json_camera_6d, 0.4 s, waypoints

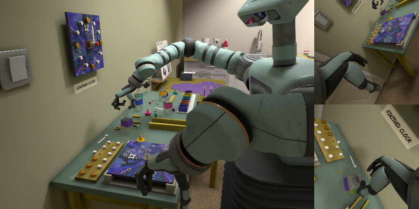R -141 24 910, 2 94 34, -99 6 -11, 20, tips 13 17 90, 14 62 92, 5 36 62. L 14 167 386, 2 94 34, 81 18 -55, 66, tips 12 0 104, 17 -79 105, 3 -79 105. Base. Camera 430, -1 -94 -34
{"right": {"position": [-0.141, 0.024, 0.910], "rotation": [0.126, 0.334, -0.934, -0.992, 0.057, -0.113], "gripper": 0.020, "thumb": [0.013, 0.017, 0.090], "index": [0.014, 0.062, 0.092], "middle": [0.005, 0.036, 0.062]}, "left": {"position": [0.014, 0.167, 0.386], "rotation": [0.584, -0.283, 0.761, 0.812, 0.184, -0.554], "gripper": 0.066, "thumb": [0.012, 0.000, 0.104], "index": [0.017, -0.079, 0.105], "middle": [0.003, -0.079, 0.105]}, "base": [0.000, 0.000, 0.000]}

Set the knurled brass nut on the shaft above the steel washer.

{"right": {"position": [-0.186, 0.057, 0.967], "rotation": [0.247, 0.324, -0.913, -0.969, 0.096, -0.228], "gripper": 0.020, "thumb": [0.014, 0.016, 0.090], "index": [0.013, 0.062, 0.091], "middle": [0.005, 0.036, 0.062]}, "left": {"position": [0.014, 0.167, 0.386], "rotation": [0.584, -0.283, 0.761, 0.812, 0.184, -0.554], "gripper": 0.067, "thumb": [0.012, 0.000, 0.104], "index": [0.018, -0.079, 0.105], "middle": [0.003, -0.079, 0.105]}, "base": [0.000, 0.000, 0.000]}
